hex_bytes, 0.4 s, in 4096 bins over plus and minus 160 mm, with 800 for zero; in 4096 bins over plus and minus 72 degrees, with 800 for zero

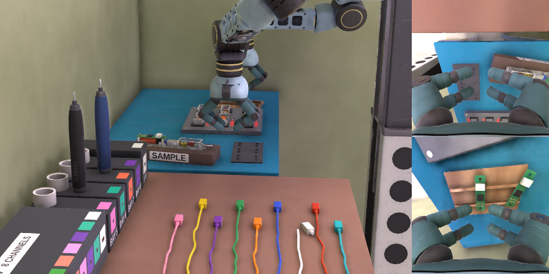R 114 484 2015, 2 100 7, -95 0 32, 22, tips 18 -19 109, 19 19 109, -19 19 109, -19 -19 109. L 51 451 1477, 0 100 0, -99 0 12, 20, tips 18 18 109, 19 -19 109, -19 -18 109, -19 18 109. Base. Camera 526, 0 30 95, 100 0 0

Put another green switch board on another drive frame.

7FF7FB80F800800800CCF800800800800800800800800800800800800800800800800800800D19800800800800800800800800800800800800800800800
